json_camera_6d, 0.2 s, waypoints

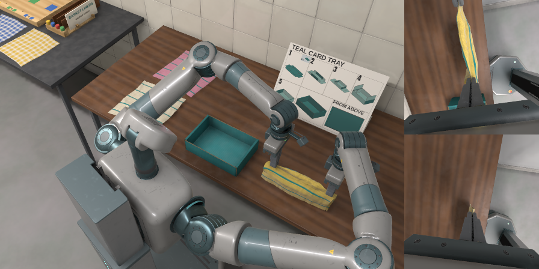R 434 193 1259, 5 64 77, -59 64 -50, 2. L 260 102 1343, 4 64 77, -59 64 -50, 2. Base. Camera 1257, -4 -64 -77
{"right": {"position": [0.434, 0.193, 1.259], "rotation": [0.809, 0.427, -0.403, -0.586, 0.639, -0.498], "gripper": 0.002}, "left": {"position": [0.260, 0.102, 1.343], "rotation": [0.810, 0.428, -0.401, -0.585, 0.638, -0.501], "gripper": 0.002}, "base": [0.000, 0.000, 0.000]}

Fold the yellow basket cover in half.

{"right": {"position": [0.394, 0.192, 1.260], "rotation": [0.815, 0.425, -0.393, -0.578, 0.639, -0.507], "gripper": 0.000}, "left": {"position": [0.220, 0.103, 1.343], "rotation": [0.815, 0.422, -0.397, -0.578, 0.641, -0.505], "gripper": 0.005}, "base": [0.000, 0.000, 0.000]}
